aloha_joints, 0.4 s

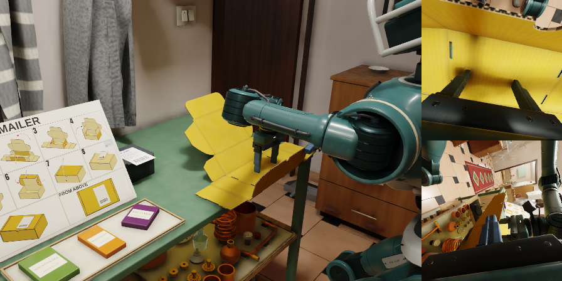R joints 31 67 -54 116 143 -47 0, 350 -118 824, -1 97 -24, 0 24 97, 0. L joints 94 11 -106 88 94 -75 77, 447 -10 775, 1 0 -100, 0 100 0, 88. Torso joints 266. Base. Camera -206 1023 1359, 61 -70 -38, -75 -66 2
[1.645, 0.187, -1.851, 1.541, 1.643, -1.305, 1.337, 0.80, 0.536, 1.177, -0.942, 2.017, 2.497, -0.813, 0.005, 0.00, 0.266, 0.000, 0.000, 0.000]

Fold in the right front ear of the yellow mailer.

[1.631, 0.184, -1.860, 1.539, 1.637, -1.294, 1.339, 0.80, 0.523, 1.285, -1.004, 2.104, 2.311, -0.769, 0.097, 0.00, 0.266, 0.000, 0.000, 0.000]
